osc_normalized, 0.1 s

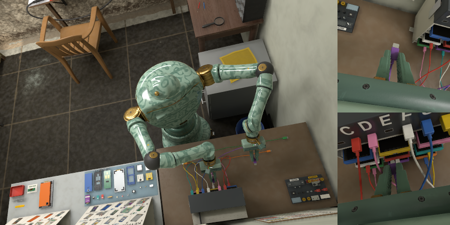R 579 -37 167, 60 -23 -77, -36 -93 0, 11. L 603 208 221, 60 -24 -76, -37 -93 1, 14. Base. Camera 727 -106 1577, -41 3 -91, 48 86 -18

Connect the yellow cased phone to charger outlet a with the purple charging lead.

[0.010, -0.003, -0.043, 0.000, 0.000, 0.000, 1.00, 0.000, 0.000, 0.000, 0.000, 0.000, 0.000, 1.00, 0.000, 0.000, 0.000]
